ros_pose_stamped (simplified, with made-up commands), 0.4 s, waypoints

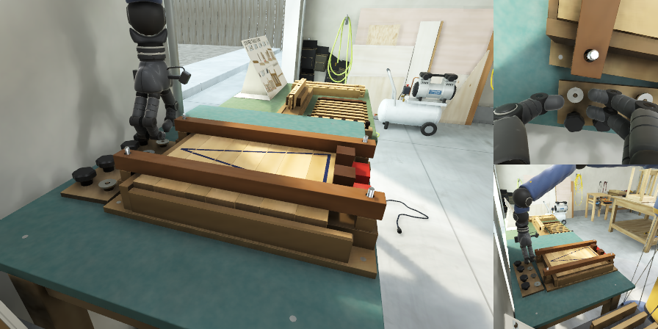R 961 -124 43, -1 2 -100, -36 93 2, 36, tips 0 -30 159, 15 28 160, -15 28 160. Base. Camera 416 316 310, 49 -74 -46, -83 -55 1
pose: {position: {x: 0.9606, y: -0.1244, z: 0.0429}, orientation: {x: 0.183, y: -0.983, z: -0.010, w: 0.001}}
gripper: {position: 0.0357}
thumb: {thumb_x: 0.0000, thumb_y: -0.0298, thumb_z: 0.1587}
index: {index_x: 0.0152, index_y: 0.0282, index_z: 0.1601}
middle: {middle_x: -0.0152, middle_y: 0.0284, middle_z: 0.1601}
base: {forward: 0.0000, left: 0.0000, turn_left: 0.000}

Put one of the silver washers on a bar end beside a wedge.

pose: {position: {x: 0.9609, y: -0.1242, z: 0.0187}, orientation: {x: 0.196, y: -0.981, z: -0.011, w: 0.001}}
thumb: {thumb_x: 0.0000, thumb_y: -0.0278, thumb_z: 0.1587}
index: {index_x: 0.0152, index_y: 0.0263, index_z: 0.1600}
middle: {middle_x: -0.0152, middle_y: 0.0265, middle_z: 0.1600}
base: {forward: 0.0000, left: 0.0001, turn_left: 0.000}
